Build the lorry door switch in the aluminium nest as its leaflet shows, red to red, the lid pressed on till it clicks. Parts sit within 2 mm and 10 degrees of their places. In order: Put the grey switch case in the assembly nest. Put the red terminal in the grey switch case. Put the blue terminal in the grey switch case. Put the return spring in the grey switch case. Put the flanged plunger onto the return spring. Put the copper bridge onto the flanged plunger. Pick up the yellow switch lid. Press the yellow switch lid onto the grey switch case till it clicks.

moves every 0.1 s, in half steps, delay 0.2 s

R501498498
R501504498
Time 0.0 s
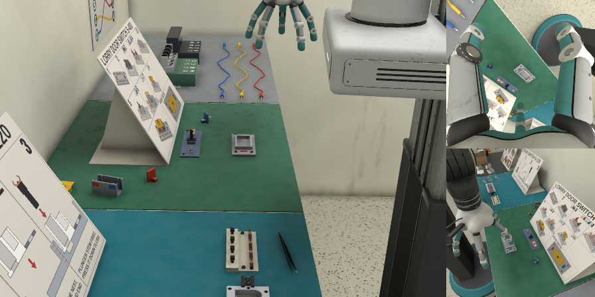C525 R537589618500600500488500401158t500410647i585472647m553573647r447573647l415472647e559450555

R501516498e500518500
R501532498e501534498
R501544498e499544502
R500550500e498546506
R500548500e498546503
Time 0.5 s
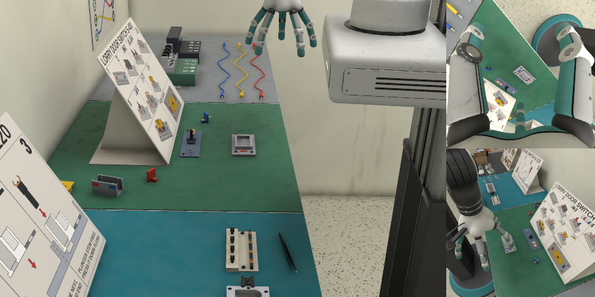C525 R537594618500600500488500401158t500410647i585472647m553573647r447573647l415472647e559454555

R501544498e500544500
R501538498e501542498
R499538497e501540498
R499536497e500538496
R501526498e503534492
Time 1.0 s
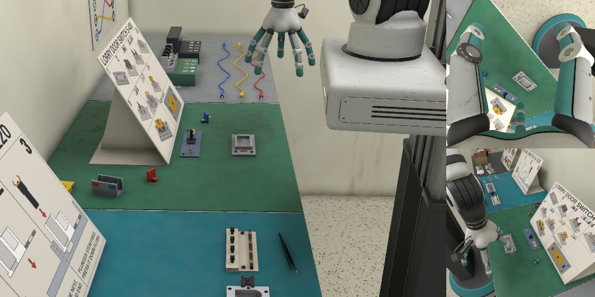C525 R537607618500600500488500401158t500410647i585472647m553573647r447573647l415472647e559466556

hold
hold
hold
hold
hold
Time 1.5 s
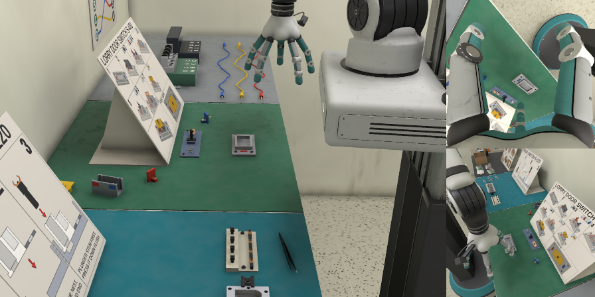C525 R537611618500600500488500401158t500410647i585472647m553573647r447573647l415472647e559472554

hold
Ri505498498l495498498
Ri514496493l486496493
Ri518494490l482494490
Ri520494486l480494486
Ri515495488l485495488
hold
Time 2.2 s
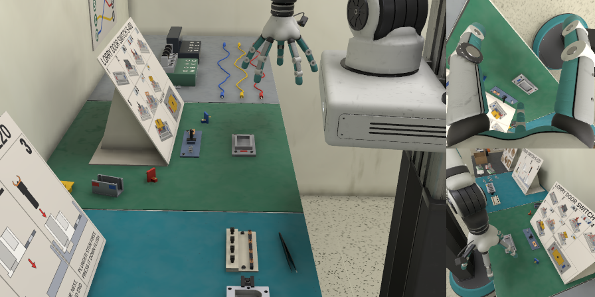C525 R537611618500600500488500401158t500410647i598468641m553573647r447573647l402468641e559472555

hold
hold
R494500487t500502500m499498500r501498500
R489502474t500505500m497496500r503496500
R477506451500502500500t500508500m495493500r505493500
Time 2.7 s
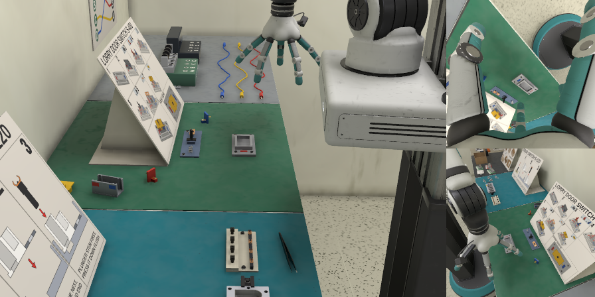C525 R537611618500600500488500401158t500410647i612464629m553573647r447573647l388464629e559472555

R465508429500504500500t500510500m494492500r506492500
R455510411500504500500t500510500m494492500r506492500
R449512402500504500500t500508500m494492500r506492500
R446512399500504500500t500506500m494492500r506492500
R444514399499504502500t500505500m494491500r506491500
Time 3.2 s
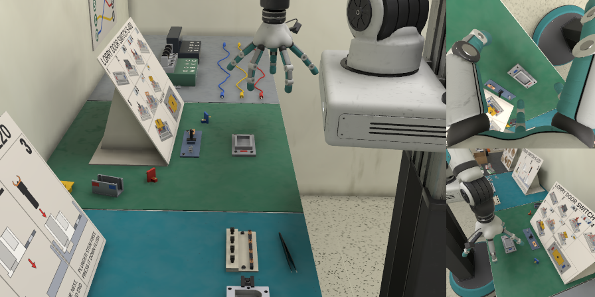C525 R530613604500600500486500401139t500423647i612463629m545563647r455562647l388463629e556470548

R443514401499504502500t500506500m494491500r506491500
R440514402499504502500t500507500m494491500r506491500
R439516403499504502500t500508500m493491500r507491500
R437516407499504502500t500508500m493491500r507491500
R434516407499504502500t500508500m493491500r507491500
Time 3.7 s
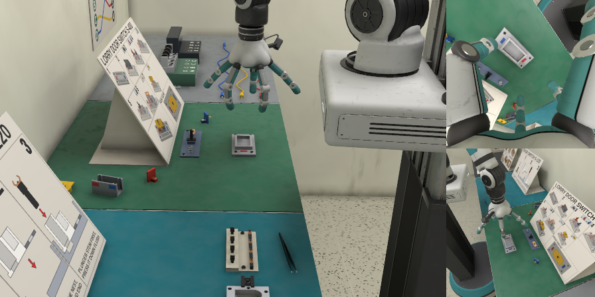C525 R514617577501600501482501402110t500433647i612463629m536549647r464549647l388463629e550468538

R430518409497506501500t500508500m493491499r507491499
R428518413t500508500m493491495r507491495
R426518416499504502500t500509500m493490491r507491491
R422520418499504502500t500510499m494491488r506491488
R418520421499504502500t500511496m498496494r502496494
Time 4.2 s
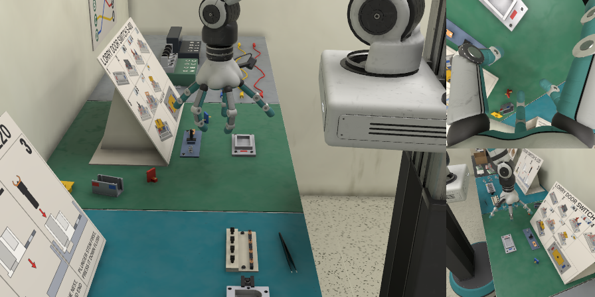C525 R496622552501600501478501402079t500446647i612463629m526536645r474536645l388463629e538470530

R414522427497504501500t500511492m498497494r502497494
R410522432496506502500t500510489m499499497r501498497
R405524441498506503500t500507493m499499498
R399524449499504502500t500504495
R397526460499504502500t500503497
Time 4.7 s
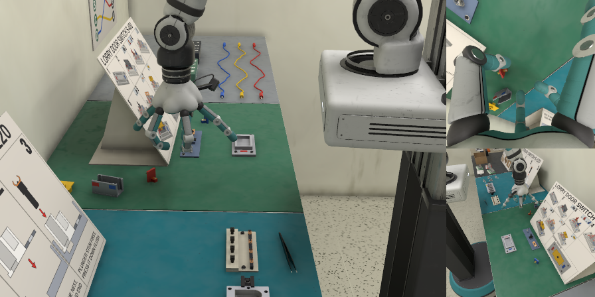C525 R473628531501600500474501404052t500463639i612463629m519526633r481526633l388463629e523477522

R395526470499504502500t500502501i499500501m498497499r502497499l501500501
R403522485499504502500t500498502i501500500m499500500r501500500l499500500
R417516496t500500499m499500500
R442512501499502502500t500501497m501501500
R466510502r499501500
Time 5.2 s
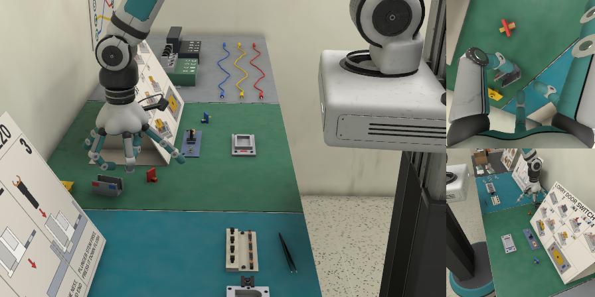C525 R446635521501600501470501405047t500467636i612463629m518525632r482525632l388463629e507491517

R486506503
hold
hold
hold
hold
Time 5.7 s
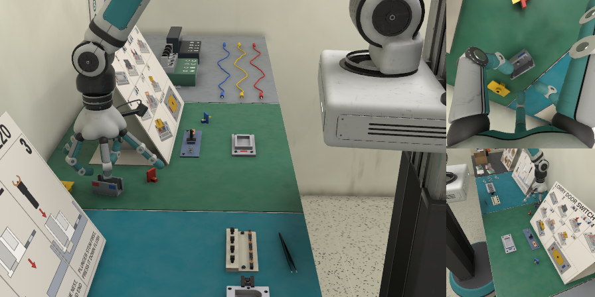C525 R437638521501600500469500405048t500468633i613463629m519526632r481526632l387463629e502497517

hold
R503496502
hold
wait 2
R502512504
R503528507500498500500t500501500i499500501m499498499r501498499l501500501
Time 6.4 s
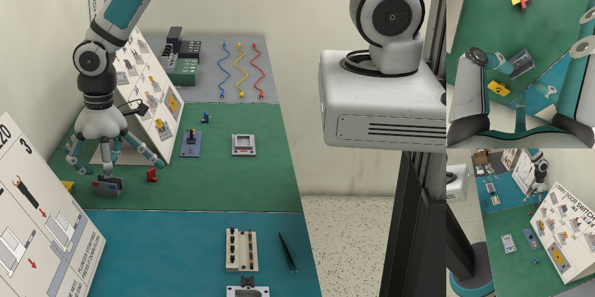C525 R437638521500600500469500405048t500468633i613463629m519526632r481526632l387463629e502497517

R503538507i499500500m499499500r501499500l501500500
R504536505
R503528502t500502499i498500501m498498499r502498499l502500501
R502518501t500504498i497501502m497496498r503496498l503501502
R502508501t500505497i496502503r503496497l504501503
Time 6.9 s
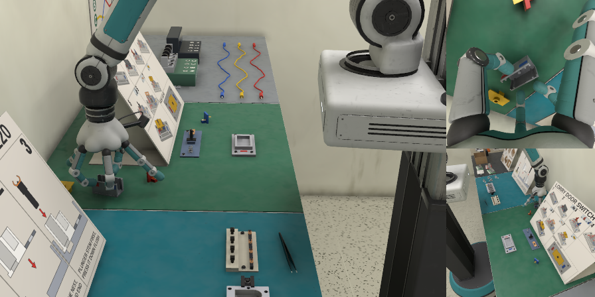C525 R437646522501600500470500405045t500469633i609464632m518525632r482525632l391464632e499501518

Rt500497501i506498495m501501501r499501501l494498495
Rt500497502i510497491l490497491
Rt500503502i509497492m499499502r500499502l491497492
Rt500503501m498497501r502497501
Rt500503500m497496500
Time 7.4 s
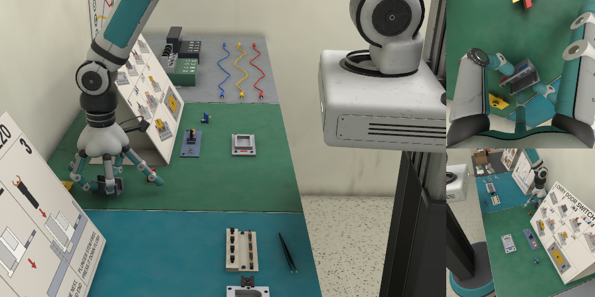C525 R437648522500600500470500405043t500470632i609465633m517523632r483524632l391464632e498503518

Rt500504500m497496500r503496500
Rt500505500m497496500r503496500
Rt500500499m500499500r501500500
Rt500502498i502499498m499498498r501498498l499500499
Rt500504496i499500501m497496496r502496497l502501501
Rt500506496i495502504m496495496r503495497l505502504
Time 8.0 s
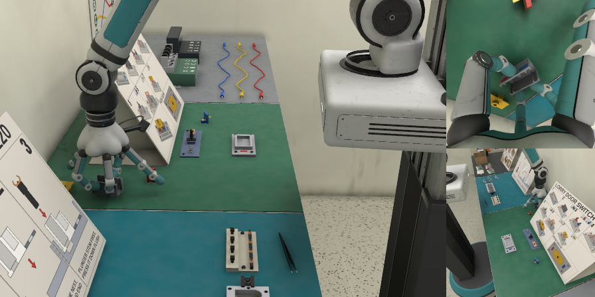C525 R437647522500600500470500405034t500474633i610464631m514520634r486520633l389464631e498503518

Ri493502506m497495497l506502505
R502494501t500506497i494502505l504501503
R502490501i494502505l502501502
R502482501r502495497
R503474502
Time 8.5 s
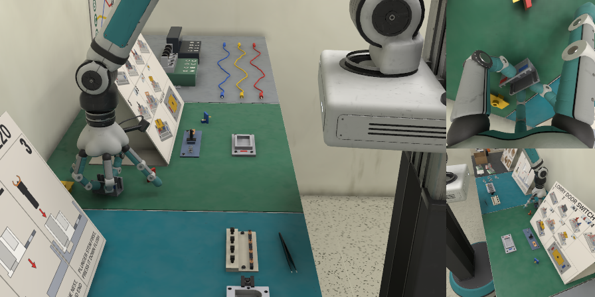C525 R437647522500600500470500405032t500475632i604466637m513519632r487520632l399467639e498503518

R503472502m498494497l501500500
R503474502
R502480501l502501501
R502490501l505502503
hold
